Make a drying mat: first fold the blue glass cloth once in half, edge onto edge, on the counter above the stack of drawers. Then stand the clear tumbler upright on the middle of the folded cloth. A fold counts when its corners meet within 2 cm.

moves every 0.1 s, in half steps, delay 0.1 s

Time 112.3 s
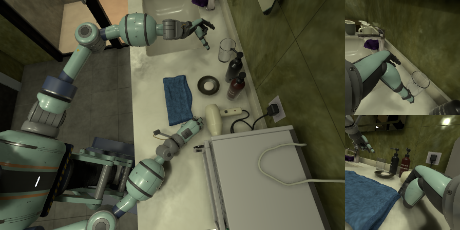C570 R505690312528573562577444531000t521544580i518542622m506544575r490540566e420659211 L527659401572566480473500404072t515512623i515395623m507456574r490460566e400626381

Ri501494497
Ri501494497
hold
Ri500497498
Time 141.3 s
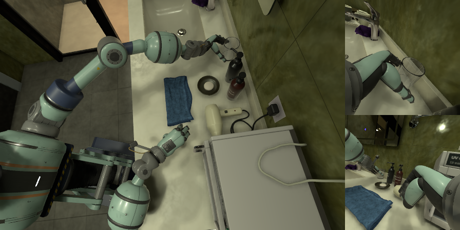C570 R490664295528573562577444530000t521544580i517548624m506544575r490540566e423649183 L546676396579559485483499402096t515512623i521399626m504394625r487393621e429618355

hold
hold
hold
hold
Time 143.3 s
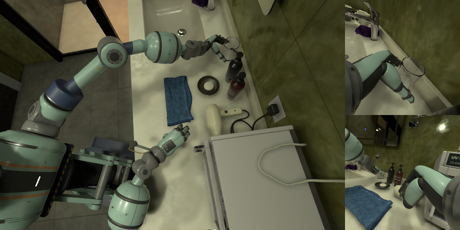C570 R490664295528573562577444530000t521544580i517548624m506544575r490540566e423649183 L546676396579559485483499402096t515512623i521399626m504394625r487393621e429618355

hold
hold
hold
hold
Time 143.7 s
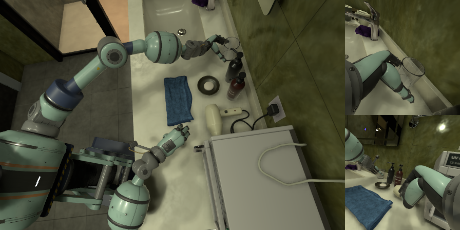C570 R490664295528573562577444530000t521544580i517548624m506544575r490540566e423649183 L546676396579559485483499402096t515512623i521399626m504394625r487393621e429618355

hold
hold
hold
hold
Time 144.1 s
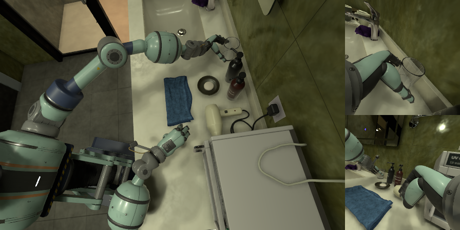C570 R490664295528573562577444530000t521544580i517548624m506544575r490540566e423649183 L546676396579559485483499402096t515512623i521399626m504394625r487393621e429618355

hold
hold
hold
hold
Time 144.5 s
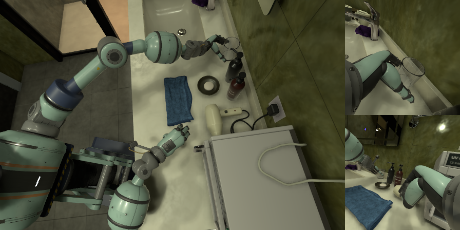C570 R490664295528573562577444530000t521544580i517548624m506544575r490540566e423649183 L546676396579559485483499402096t515512623i521399626m504394625r487393621e429618355

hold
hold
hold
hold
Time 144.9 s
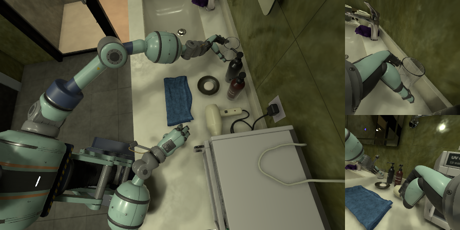C570 R490664295528573562577444530000t521544580i517548624m506544575r490540566e423649183 L546676396579559485483499402096t515512623i521399626m504394625r487393621e429618355

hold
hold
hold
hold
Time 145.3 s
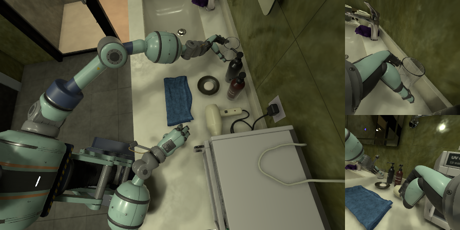C570 R490664295528573562577444530000t521544580i517548624m506544575r490540566e423649183 L546676396579559485483499402096t515512623i521399626m504394625r487393621e429618355

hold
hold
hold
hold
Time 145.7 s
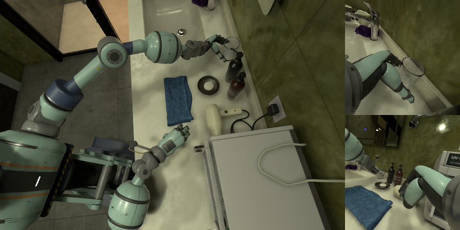C570 R490664295528573562577444530000t521544580i517548624m506544575r490540566e423649183 L546676396579559485483499402096t515512623i521399626m504394625r487393621e429618355

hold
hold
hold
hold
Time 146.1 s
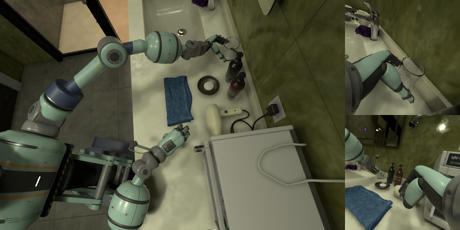C570 R490664295528573562577444530000t521544580i517548624m506544575r490540566e423649183 L546676396579559485483499402096t515512623i521399626m504394625r487393621e429618355

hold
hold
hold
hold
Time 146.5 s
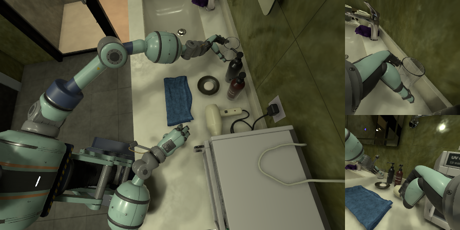C570 R490664295528573562577444530000t521544580i517548624m506544575r490540566e423649183 L546676396579559485483499402096t515512623i521399626m504394625r487393621e429618355

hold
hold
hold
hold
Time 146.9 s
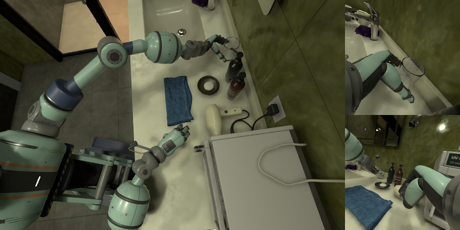C570 R490664295528573562577444530000t521544580i517548624m506544575r490540566e423649183 L546676396579559485483499402096t515512623i521399626m504394625r487393621e429618355

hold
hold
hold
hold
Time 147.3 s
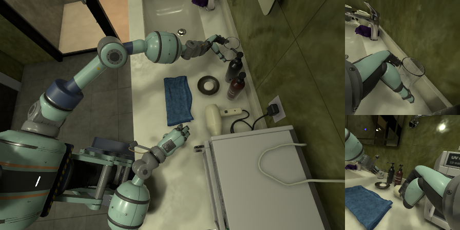C570 R490664295528573562577444530000t521544580i517548624m506544575r490540566e423649183 L546676396579559485483499402096t515512623i521399626m504394625r487393621e429618355

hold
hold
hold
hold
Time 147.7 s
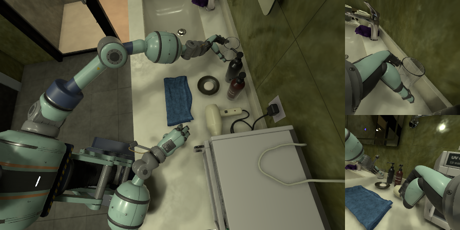C570 R490664295528573562577444530000t521544580i517548624m506544575r490540566e423649183 L546676396579559485483499402096t515512623i521399626m504394625r487393621e429618355

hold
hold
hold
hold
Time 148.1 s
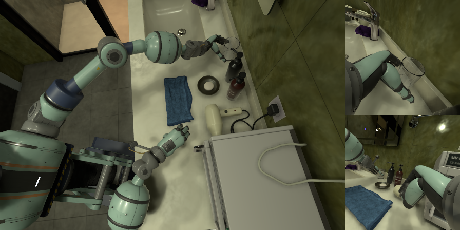C570 R490664295528573562577444530000t521544580i517548624m506544575r490540566e423649183 L546676396579559485483499402096t515512623i521399626m504394625r487393621e429618355

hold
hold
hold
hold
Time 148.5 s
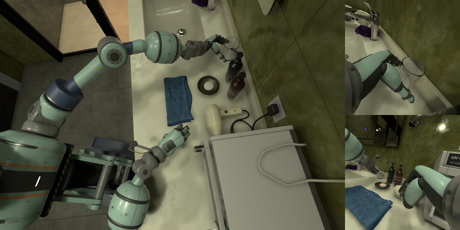C570 R490664295528573562577444530000t521544580i517548624m506544575r490540566e423649183 L546676396579559485483499402096t515512623i521399626m504394625r487393621e429618355

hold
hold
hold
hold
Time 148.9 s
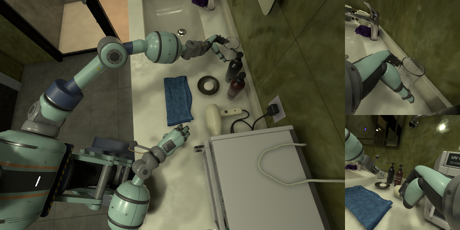C570 R490664295528573562577444530000t521544580i517548624m506544575r490540566e423649183 L546676396579559485483499402096t515512623i521399626m504394625r487393621e429618355

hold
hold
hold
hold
